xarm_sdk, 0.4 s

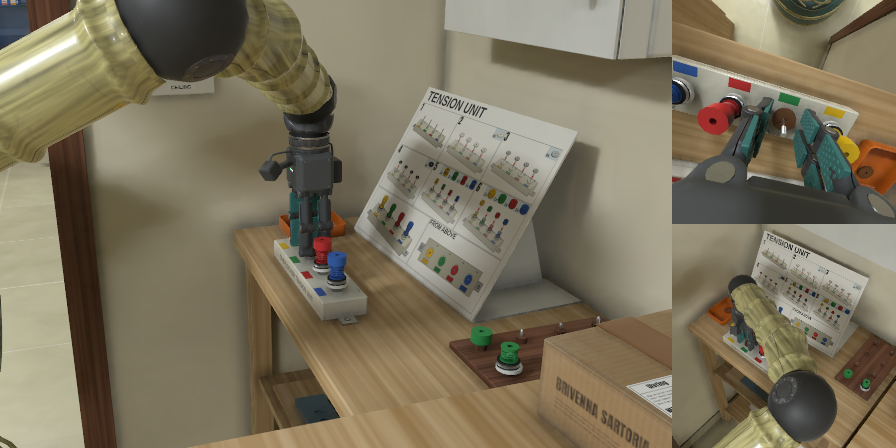R 604 267 23, 0 0 -100, -37 93 0, 39. Camera 700 -866 443, -5 94 -33, 100 5 0
arm.set_servo_cartesian([604.2, 266.8, 22.8, 179.9, 0.2, -158.2])
arm.set_gripper_position(294)

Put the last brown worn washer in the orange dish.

arm.set_servo_cartesian([603.3, 266.7, 16.6, 179.9, 0.4, -158.2])
